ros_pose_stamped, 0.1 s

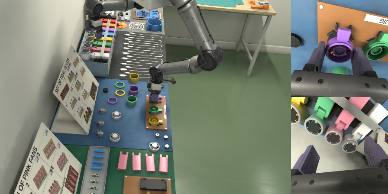R 150 -261 247, 0 -7 -100, -7 99 -7, 94. L 38 216 50, 0 0 -100, 62 78 0, 56. Base. Camera 1015 1210 1182, -52 -57 -64, -78 62 9
right_pose: {position: {x: 0.1495, y: -0.2613, z: 0.2471}, orientation: {x: -0.035, y: 0.999, z: -0.037, w: 0.000}}
right_gripper: {position: 0.0940}
left_pose: {position: {x: 0.0380, y: 0.2164, z: 0.0504}, orientation: {x: 0.331, y: 0.944, z: 0.001, w: 0.000}}
left_gripper: {position: 0.0558}
base: {forward: 0.0000, left: 0.0000, turn_left: 0.000}

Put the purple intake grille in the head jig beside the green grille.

right_pose: {position: {x: 0.1501, y: -0.2612, z: 0.2471}, orientation: {x: -0.035, y: 0.999, z: -0.037, w: 0.000}}
left_pose: {position: {x: 0.0380, y: 0.2164, z: 0.0424}, orientation: {x: 0.331, y: 0.944, z: 0.000, w: 0.000}}
left_gripper: {position: 0.0464}
base: {forward: -0.0002, left: -0.0002, turn_left: 0.000}
